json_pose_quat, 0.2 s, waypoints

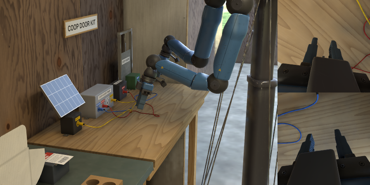R 322 -631 108, 28 -13 -95, -40 -92 1, 50. L 494 37 108, 31 3 -95, 12 -99 1, 30. Base. Camera 628 2016 732, -6 -96 -27, -100 7 -1
{"right": {"position": [0.322, -0.631, 0.108], "rotation": [0.036, 0.967, -0.200, 0.154], "gripper": 0.050}, "left": {"position": [0.494, 0.037, 0.108], "rotation": [0.007, -0.986, -0.059, -0.156], "gripper": 0.030}, "base": [0.000, 0.000, 0.000]}

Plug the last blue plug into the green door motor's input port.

{"right": {"position": [0.320, -0.630, 0.108], "rotation": [0.035, 0.967, -0.200, 0.153]}}
